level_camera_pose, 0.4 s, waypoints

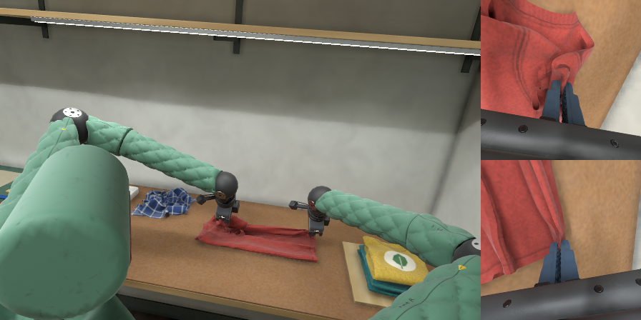R 309 642 1019, 7 88 47, 11 -47 87, 3. L -4 621 1035, 8 88 47, 16 -48 86, 5. Base. Camera 680, 3 35 94, 100 -7 0
R577661505507588547511453587003 L499655509508588547516452586005 B500500500

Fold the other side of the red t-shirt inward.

R578660508506591541511458590000 L500654513507591542517458589004
